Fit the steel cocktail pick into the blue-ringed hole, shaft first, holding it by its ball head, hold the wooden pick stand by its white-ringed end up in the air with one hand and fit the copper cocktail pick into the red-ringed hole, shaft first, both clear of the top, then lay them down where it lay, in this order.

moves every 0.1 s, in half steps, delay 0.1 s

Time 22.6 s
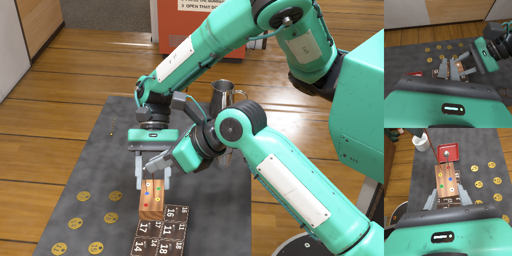C538 R480674418500571429400500500049e536566428 L478645404427565521537512592006e587650344

L483502486
L491506492
L499506496
L504504499
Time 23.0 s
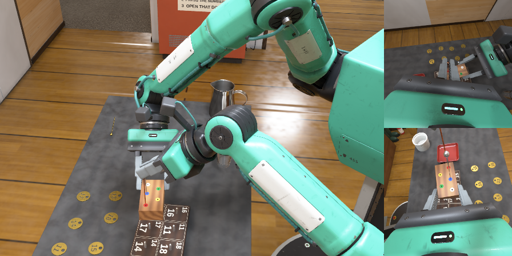C538 R480674418500571429400500500049e536566428 L475646402427565521537512592006e586651345

hold
hold
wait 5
L502498501
L503500503
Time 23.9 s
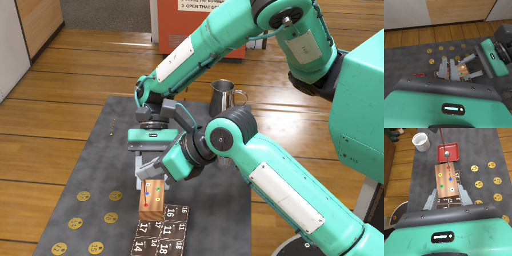C538 R480674418500571429400500500049e536566428 L475647402427565521537512592006e586651344

hold
L504502501
L504502499
L504504499
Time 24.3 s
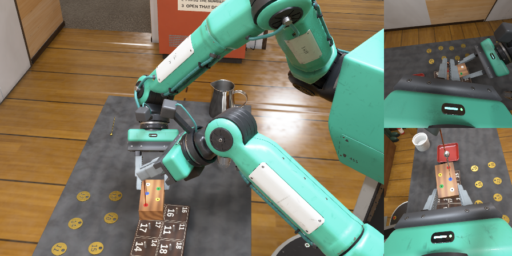C538 R480674418500571429400500500049e536566428 L475647402427565521537512592006e586651344

L502504501
L502502501
hold
L504500499
hold
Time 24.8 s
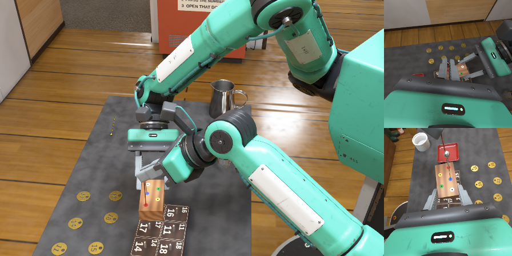C538 R480674418500571429400500500049e536566428 L475648402427565521537512592006e586652344

hold
L502500501
L502506501
L502510501
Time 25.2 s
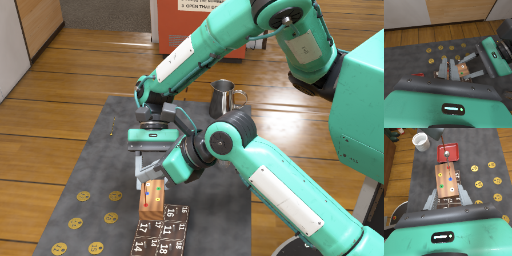C538 R480674418500571429400500500049e536566428 L475649402427565521537512592006e587653344

L504510501
L504510501
L504510501
L502506499
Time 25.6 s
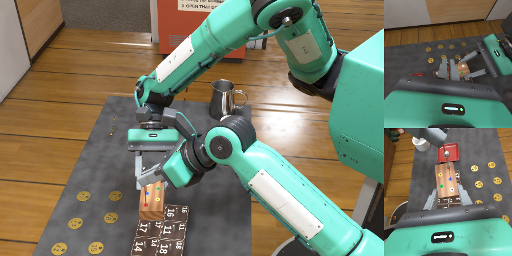C538 R480674418500571429400500500049e536566428 L475652402427565521537512592006e587654344

L502502499
hold
hold
L504498501500500500510
hold
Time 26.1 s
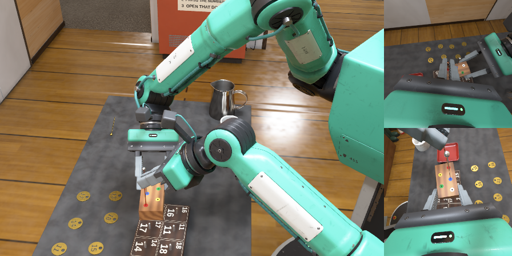C538 R480674418500571430400500500049e536566428 L475653402427565521537512592006e587655344

hold
hold
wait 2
L510490499
L520480496
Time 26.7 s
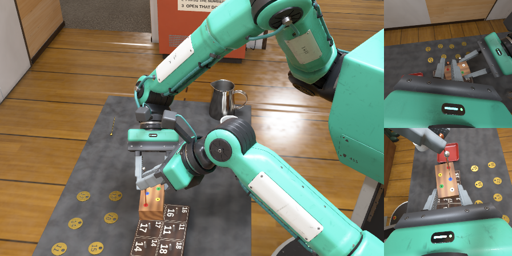C538 R480674418500571429400500500049e536566428 L476652402427565521537512592016e587654344

L533466492
R502498501 L543454489
R499498511 L548438486
R495496526 L552426487
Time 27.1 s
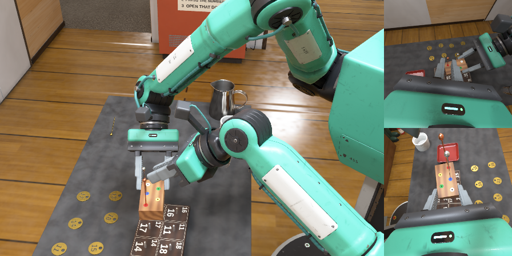C538 R480674419500571429400500500049e536566428 L483643400427565521537512592016e590651339

R486496552 L554420486
R480498573500502500500 L555418488
R474498589 L549424488
R472498596500502500500e443504554 L543434489
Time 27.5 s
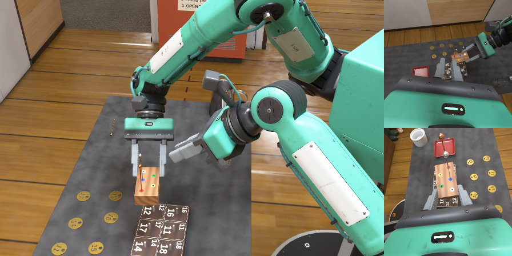C538 R475674433499571429400500501049e527567435 L494626397427565521537512592016e593642334

R471498600 L533452492
R473498600500502500500 L521470494498500501500
R473502600500504500500 L512484497
R472506598
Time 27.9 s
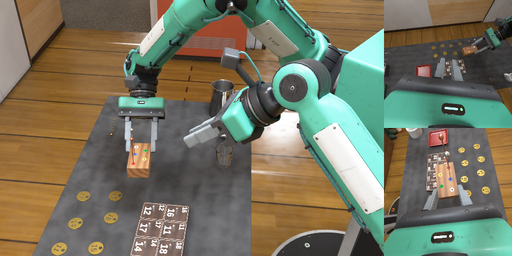C538 R469674454498570429400500503049e516568449 L499619396427565520537513592016e594638332

R471512598
R472518596500502500500
R474526595501504502500
R475534593
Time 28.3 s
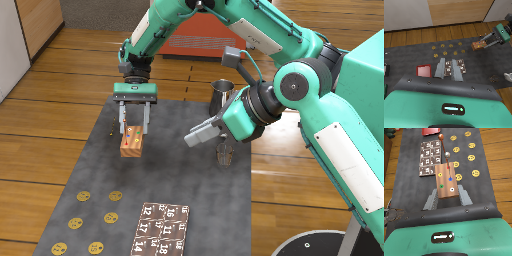C538 R463678475497570429400500504049e504574462 L499619396427565520537513592016e594638332

R475548586500502500500
R478556580500502500500
R481560570
R486558558501502502500
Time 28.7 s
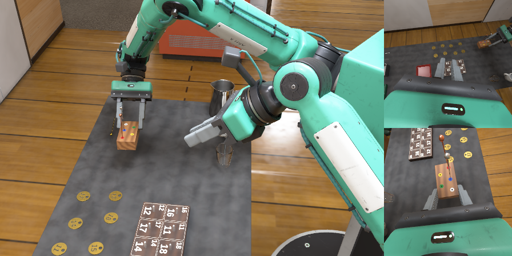C538 R458690493497570429400501505049e494585477 L499619396427565520537513592016e594638332

R492556538
R497552518
R500542506
R502532501
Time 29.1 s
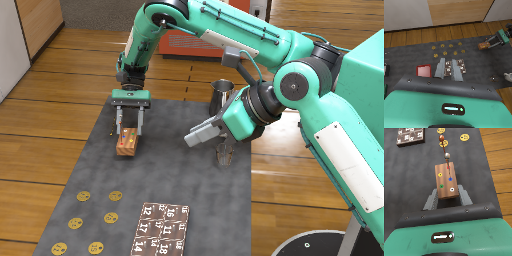C538 R456702498496570429400500506049e489594484 L499619396427565520537513592016e595638332

R504522501
R504514499500502500500
R502506499
hold
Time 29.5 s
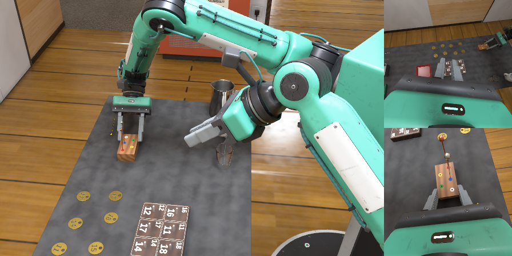C538 R456706498496570429400500506049e487596485 L499619396427565520537513592016e595638332

hold
hold
hold
R502500499500500500527
hold
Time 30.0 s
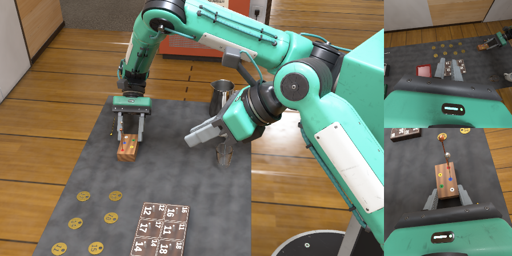C538 R456706498496570429400500506050e487596485 L499619396427565520537513592016e594638332

hold
hold
R504494501
R504488507
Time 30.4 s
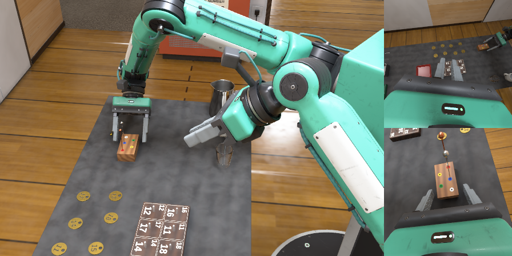C538 R456706498496570429400500506076e487596485 L499619396427565520537513592016e594638332

R503478516
R502464529
R505450538
R506432542
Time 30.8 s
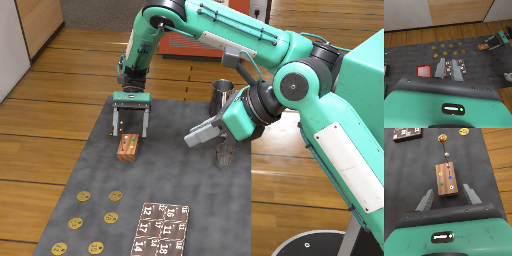C538 R456701503496571429400500507076e489593486 L499619396427565520537513592016e594638332

R504422541
R505420538
R504426534
R503446524
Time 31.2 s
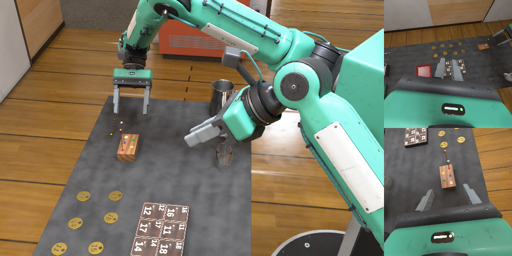C538 R457685511495571429400500507076e493585487 L499619396427565520537513592016e595638332

R504466513
R504484505
hold
hold
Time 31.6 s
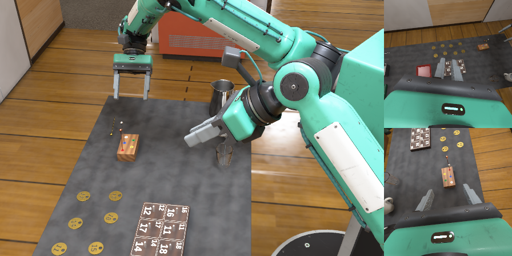C538 R457679514496570429400500507076e494584488 L499619396427565520537513592016e594638332

hold
hold
hold
hold
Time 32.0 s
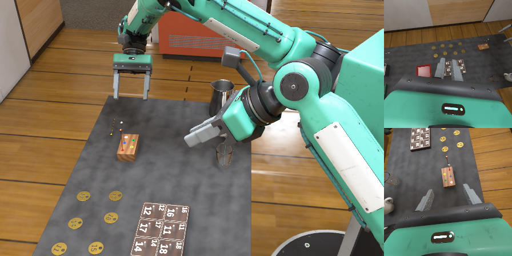C538 R457679514496570429400500507076e494584488 L499619396427565520537513592016e594638332

hold
hold
hold
hold
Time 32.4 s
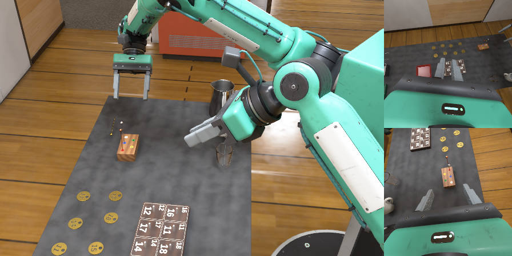C538 R457679514496570429400500507076e494584488 L499619396427565520537513592016e594638332

done
